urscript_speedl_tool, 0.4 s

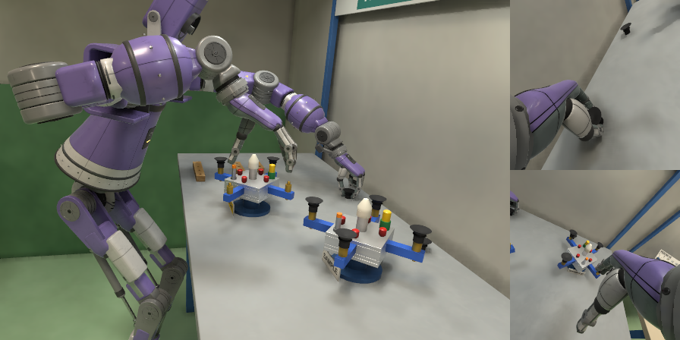R 25 218 734, 0 100 0, 99 0 -13, 96, tips 15 -12 123, 21 106 124, 4 106 125, -13 107 122. L 350 454 1195, 0 100 1, -88 0 48, 8, tips 15 -29 123, 16 -61 125, 7 -44 69, -10 -41 60. Base. Camera 468, 2 31 95, 100 -6 0

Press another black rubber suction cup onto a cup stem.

speedl(in_tool([0.000, 0.000, 0.000, 0.00, 0.00, 0.00]), a=5) # right
rq_move(0) # right
set_thumb([0.000, 0.000, 0.000]) # right
set_index([0.000, 0.000, 0.000]) # right
set_middle([0.000, 0.000, 0.000]) # right
set_ring([0.000, 0.000, 0.000]) # right
speedl(in_tool([0.002, 0.001, -0.023, 0.00, 0.00, 0.00]), a=5) # left
rq_move(255) # left
set_thumb([0.000, 0.000, 0.000]) # left
set_index([0.000, 0.000, 0.000]) # left
set_middle([0.000, 0.000, -0.011]) # left
set_ring([0.000, -0.003, -0.010]) # left
set_base([0.000, 0.000, 0.000])
